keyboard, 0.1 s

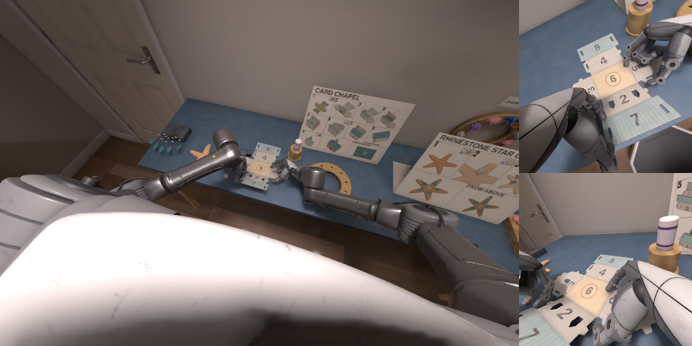R 63 746 412, -72 69 -6, 3 12 99, 42, tips 12 10 130, 16 90 132, 7 47 80, -11 43 71. L -84 713 361, 2 80 -59, -18 -58 -79, 28, tips 14 -20 123, 21 -80 124, 7 -49 68, -11 -47 61. Base. Head 18 61. Camera 764, 0 88 48, 100 0 0

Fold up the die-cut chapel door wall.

R> a1 f1 i1 e1 z3 L> d2 r6 w6 k6 j2 x15
